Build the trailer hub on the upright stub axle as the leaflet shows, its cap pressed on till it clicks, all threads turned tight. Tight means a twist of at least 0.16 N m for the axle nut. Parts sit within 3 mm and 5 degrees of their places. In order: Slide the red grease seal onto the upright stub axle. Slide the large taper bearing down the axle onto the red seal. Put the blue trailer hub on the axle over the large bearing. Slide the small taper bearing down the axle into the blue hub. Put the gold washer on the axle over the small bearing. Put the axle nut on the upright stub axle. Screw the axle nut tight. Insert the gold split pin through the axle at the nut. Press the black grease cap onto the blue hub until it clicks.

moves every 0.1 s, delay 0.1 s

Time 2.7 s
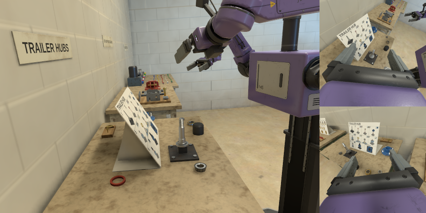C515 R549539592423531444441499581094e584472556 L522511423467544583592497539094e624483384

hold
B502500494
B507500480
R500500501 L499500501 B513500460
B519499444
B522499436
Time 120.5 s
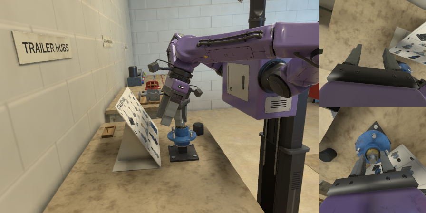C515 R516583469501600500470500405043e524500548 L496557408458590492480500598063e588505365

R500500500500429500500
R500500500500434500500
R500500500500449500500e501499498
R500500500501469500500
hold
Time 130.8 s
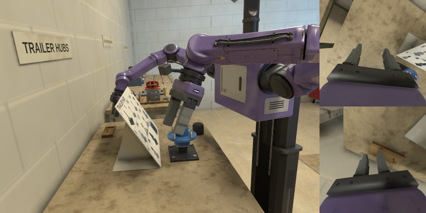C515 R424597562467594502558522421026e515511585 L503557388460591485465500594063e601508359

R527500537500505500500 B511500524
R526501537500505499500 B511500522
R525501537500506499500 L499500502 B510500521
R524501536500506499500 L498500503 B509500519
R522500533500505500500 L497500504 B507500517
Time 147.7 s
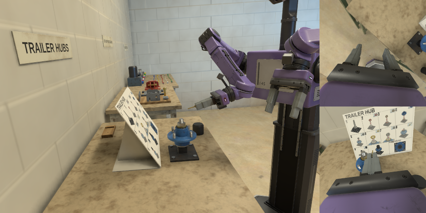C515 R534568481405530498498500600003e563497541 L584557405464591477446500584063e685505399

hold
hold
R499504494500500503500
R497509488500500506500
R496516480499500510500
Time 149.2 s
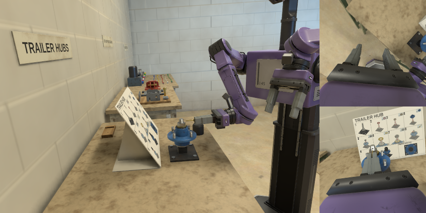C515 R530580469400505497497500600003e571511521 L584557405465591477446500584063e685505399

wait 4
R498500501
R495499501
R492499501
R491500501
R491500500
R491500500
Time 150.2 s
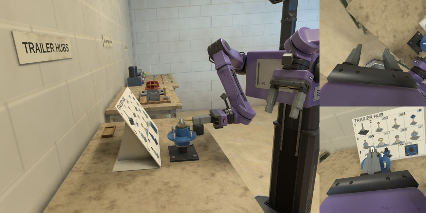C515 R527580470400505497497500600003e569511522 L584557405465591477446500584063e685505399

hold
hold
hold
hold
R494500500
R487500500
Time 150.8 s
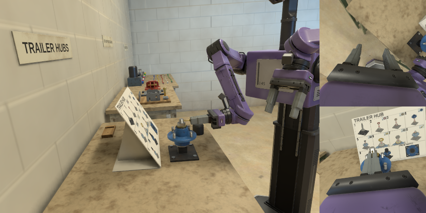C515 R526580470400505497497500600003e569512523 L584557405465591477446500584063e685505399

R482500500
R482500500
R488500500499499500500
hold
hold
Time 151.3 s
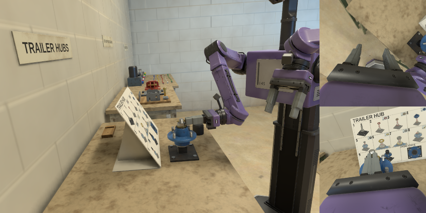C515 R520580469400505497497500600003e566513525 L584557405464591477446500584063e685505399

hold
hold
R498500501500500500518
hold
hold
hold
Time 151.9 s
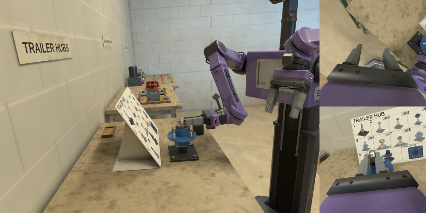C515 R519580470400505496496501600021e566513525 L584557405465591477446500584063e685505399

hold
hold
R510499500
R518499502
R526500509501498498500
R528502518501495495500
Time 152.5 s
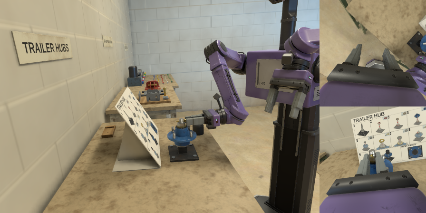C515 R523580470400505496496501600021e567511524 L584557405465591477446500584063e685505399

R524505528502489487500
R519509536503482480540
R514511539505477474540
R513513539507473471540e463482600
R514513538510472470525
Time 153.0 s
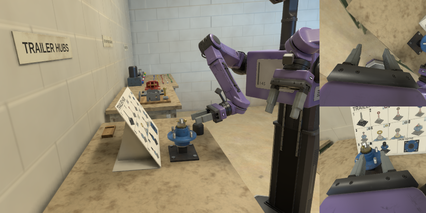C515 R531583482407528477476499597069e556502547 L584557405464591477446500584063e685505399

R515513538512472471500
R516513539515472472500
R516513540517472473500
R516513541519471474500
R516513542520471475500
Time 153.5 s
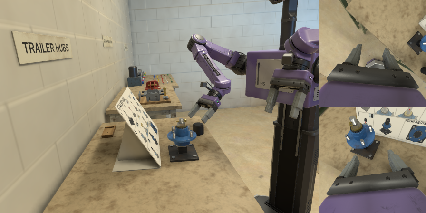C515 R537588498440567457440497580084e555501591 L584557405464591477446500584063e685505399

R516513544521472477500
R514512546521474480500
R511512545517479485500e523482518
R507513542512486490500
R504514532
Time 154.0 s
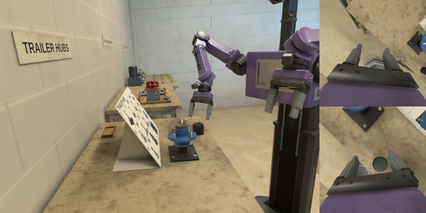C515 R543594517477591464415499553084e565495605 L584557405464591477446500584063e685505399

R502513521503497497500
hold
R500504504
hold
hold
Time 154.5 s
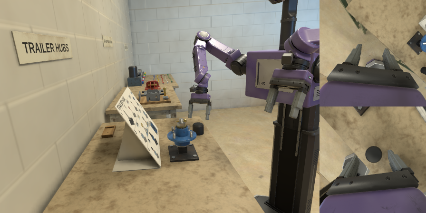C515 R543598524482593467413501549084e566496608 L584557405465591477446500584063e685505399

hold
hold
hold
hold
R499508499
R498517498501500501500
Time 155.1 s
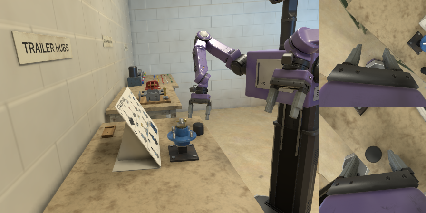C515 R543598524482593467413501549084e566496608 L584557405465591477446500584063e685505399

R497526497
R497530496
R498528496
R499522497
R499513498
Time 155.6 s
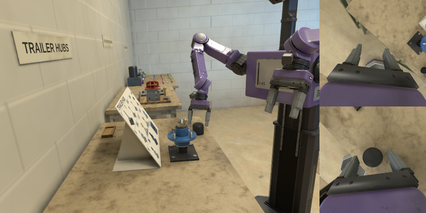C515 R542608522482593468413499549084e559501601 L584557405465591477446500584063e685505399

hold
R500502500
hold
hold
R500500500500500500463
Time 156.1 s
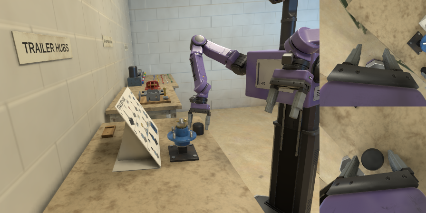C515 R542611522481593468413499549084e558502601 L584557405465591477446500584063e685505399

hold
hold
hold
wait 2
R501490501
R500478500
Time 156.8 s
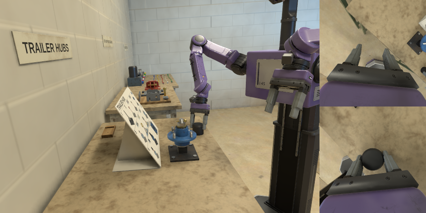C515 R542610522481593468413499549059e559501601 L584557405465591477446500584063e685505399

R497461494500501500500
R493449486500502500500
R489443476500503500500
R484442468500504500500
R481445461500505500500
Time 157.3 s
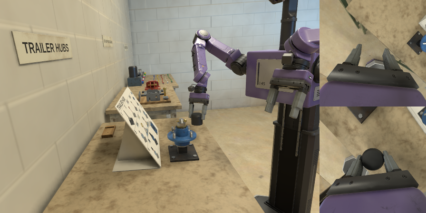C515 R539591516480593469414499552059e565493602 L584557405464591477446500584063e685505399

R478447457499505500500
R477451454499506500500
R476455451499506500500
R474462448500506500500e494490454
R473467444499505500500e493494448
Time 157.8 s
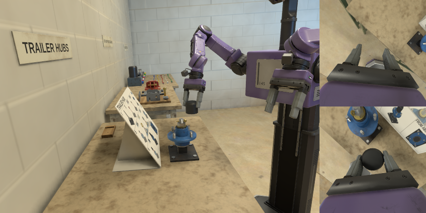C515 R529571497478593470419499559059e563488588 L584557405465591477446500584063e685505399

R471476441499505500500
R471483440499504500500
R473494444499503500500
R476502452
R482507466
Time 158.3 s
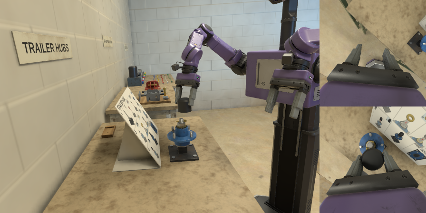C515 R518565474477593471422500563059e560490565 L584557405465591477446500584063e685505399

R488508480
R494506491
hold
R499501500
hold
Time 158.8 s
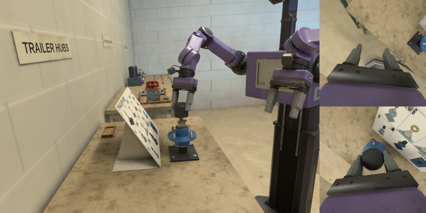C515 R515567468476593471422500563059e558493560 L584557405465591477446500584063e685505399

hold
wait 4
R499509501500501501500
R499519501
R499529501
R500532500
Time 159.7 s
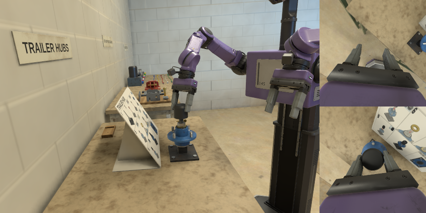C515 R515570469476592471423500564059e557495559 L584557405464591477446500584063e685505399

R500529501
R500524501
R500519501
R500517500e499504494
R500517501
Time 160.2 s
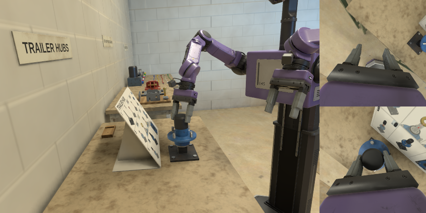C515 R515581469476592471423500564059e555498557 L584557405464591477446500584063e685505399

R499514500
R500514501
hold
hold
hold
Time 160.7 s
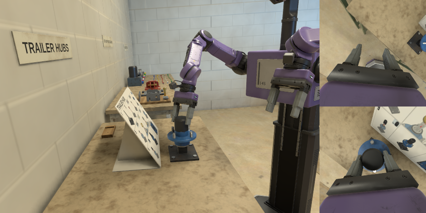C515 R515582468475592470423499563059e556498557 L584556405464591477446500584063e685505399

hold
R499508501
R500502501
R500499501
R500497501
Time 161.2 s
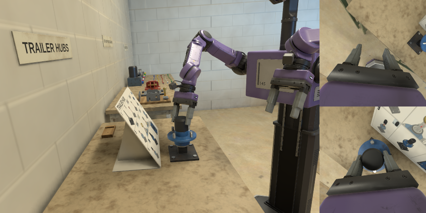C515 R515582468475592470423499563059e556498557 L584557405464591477446500584063e685505399

hold
hold
hold
R500497501501500499521
hold
hold
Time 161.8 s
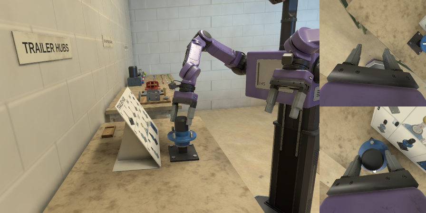C515 R515581469475592471423499564080e556498557 L584556405464591477446500584063e685505399

hold
hold
hold
R503488503
R505475507
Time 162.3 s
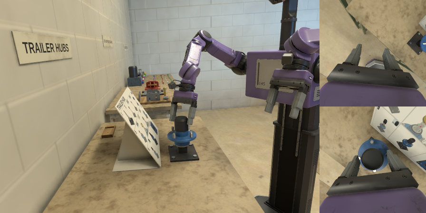C515 R515581469476593471423500564080e556497557 L584557405465591477446500584063e685505399

R508456510
R510443512
R506434507
R502433502
R499444498
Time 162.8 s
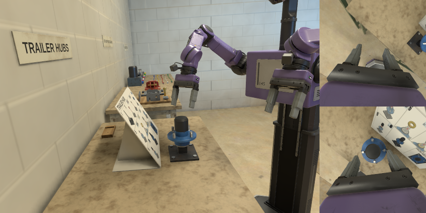C515 R517559472475593471423499564080e561489564 L584556405464591477446500584063e685505399

R499460498
R500478499
hold
hold
hold
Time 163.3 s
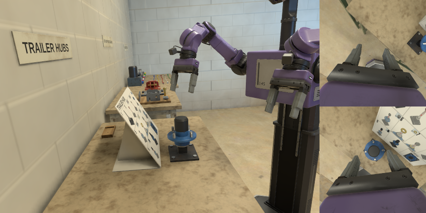C515 R517548472476593471423500564080e563487564 L584557405465591477446500584063e685505399

hold
hold
hold
hold
hold
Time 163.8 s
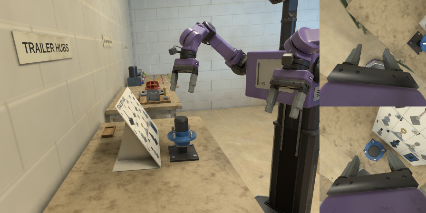C515 R517548471476593471423500564080e563487564 L584557405465591477446500584063e685505399

hold
hold
hold
hold
hold
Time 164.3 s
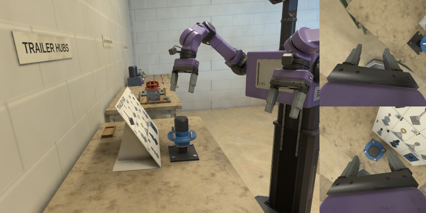C515 R517548471476593471423500564080e563487564 L584557405465591477446500584063e685505399

done
